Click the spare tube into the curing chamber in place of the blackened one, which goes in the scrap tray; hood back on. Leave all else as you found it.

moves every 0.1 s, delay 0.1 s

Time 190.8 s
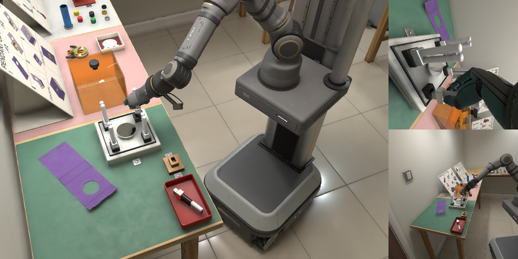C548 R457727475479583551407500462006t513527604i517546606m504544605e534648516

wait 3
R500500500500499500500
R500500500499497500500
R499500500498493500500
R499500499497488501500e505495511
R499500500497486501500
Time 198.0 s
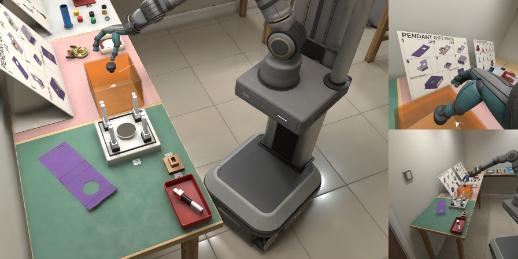C548 R429707516460580455420494560058t512504605i517575606m504575605e542644537

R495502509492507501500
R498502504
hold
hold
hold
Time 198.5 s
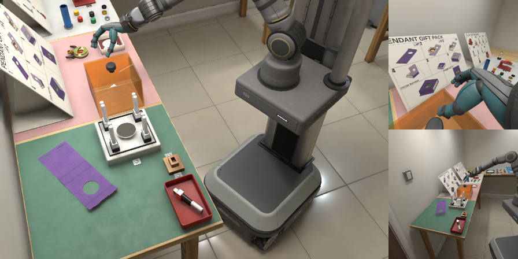C548 R426708521454574450427501568058t512504605i517575606m504575605e540646537

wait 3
R500500499
hold
hold
R500500499
hold
hold
R506499498
R514498496e511491496
R527497492
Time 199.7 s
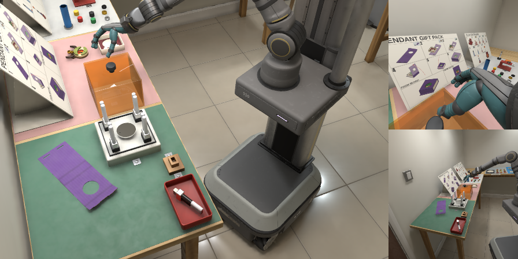C548 R427708520455574450426500568058t512504605i517575606m504575605e540645537

R536498490
R535499490
R527500493
R515500496
hold
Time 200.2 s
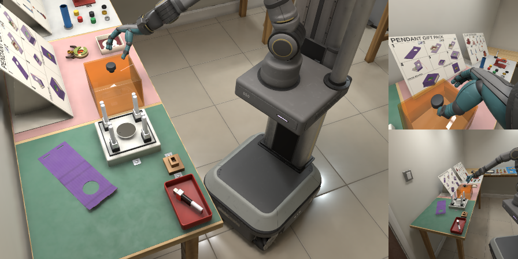C548 R439707517454574450426500568058t512504605i517575606m504575605e550638529

R501501499500499500500
R500501499
hold
hold
hold
